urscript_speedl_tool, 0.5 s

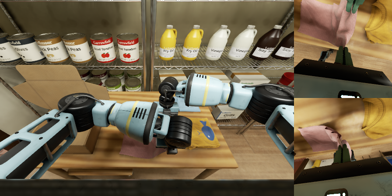R 83 495 324, -3 98 -22, 100 3 -1, 2. L 85 499 213, -3 98 21, 100 4 -1, 4. Base. Head 0 44. Camera 1439, 0 69 72, 100 0 0

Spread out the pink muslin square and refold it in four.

speedl(in_tool([-0.024, -0.024, -0.097, 0.05, -0.01, 0.21]), a=5) # right
rq_move(255) # right
speedl(in_tool([0.021, -0.048, -0.094, -0.04, 0.01, 0.21]), a=5) # left
rq_move(255) # left
set_base([0.000, 0.000, 0.000])
set_head([0.00, 0.00])
